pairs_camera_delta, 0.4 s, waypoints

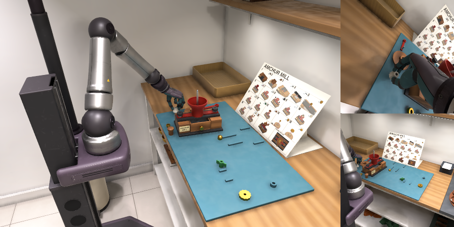R 30 -34 1409, 6 86 51, 96 -18 19, 16, tips 15 30 124, 24 60 126, 6 62 125, -10 42 57, -22 41 52. Base. Camera 748, -5 -86 -51

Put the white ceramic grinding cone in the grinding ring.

position x=+7 y=-103 z=-82 rotation rx=+0.8 ry=+11.0 rz=+7.0 grip=-15 thumb thumb_x=+2 thumb_y=+9 thumb_z=-2 index index_x=-1 index_y=-5 index_z=-1 middle middle_x=+0 middle_y=-4 middle_z=-1 ring ring_x=-1 ring_y=+1 ring_z=-1 little little_x=+0 little_y=+0 little_z=+0 | base forward=+0 left=+0 turn_left=+0.0
